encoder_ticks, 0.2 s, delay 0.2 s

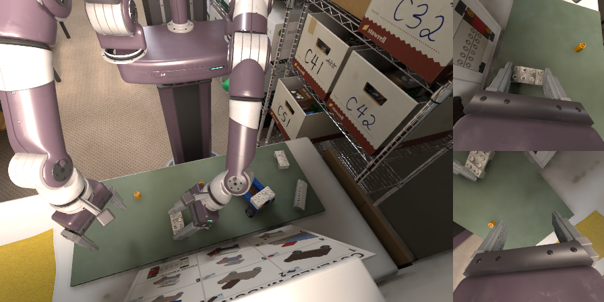R joints 17 37 38 68 10 35 102, 508 -302 102, 7 8 -99, 80 -60 1, 92. L joints -20 69 31 44 75 45 51, 523 -145 33, 2 -73 -68, -100 -3 1, 62. Torso joints 843. Base. Camera 772 -114 645, -58 22 -79, 30 95 5
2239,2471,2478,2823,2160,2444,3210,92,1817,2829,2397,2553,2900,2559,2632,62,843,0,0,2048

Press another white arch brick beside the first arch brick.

2240,2470,2478,2824,2161,2443,3210,92,1817,2791,2409,2581,2899,2550,2642,53,843,0,0,2048
